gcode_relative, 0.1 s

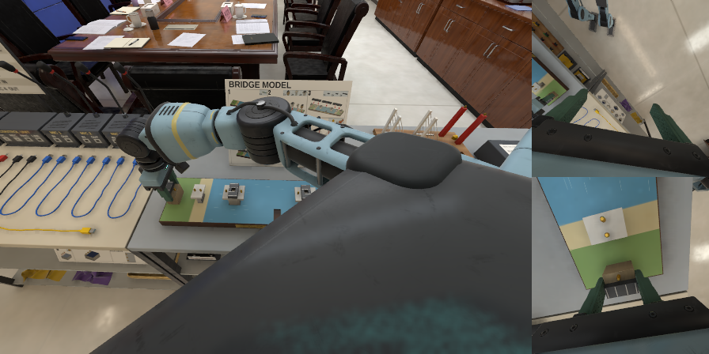R 594 -44 872, 0 0 -100, -77 64 0, 50. L 358 303 1181, 0 0 -100, 0 100 0, 110. Base. Head -38 51. Camera 125 -47 1391, 50 -39 -78, -61 -79 0

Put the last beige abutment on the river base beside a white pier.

T1 G91 G1 X0.0 Y0.0 Z0.0 A0.0 B0.0 C0.0 S62.6
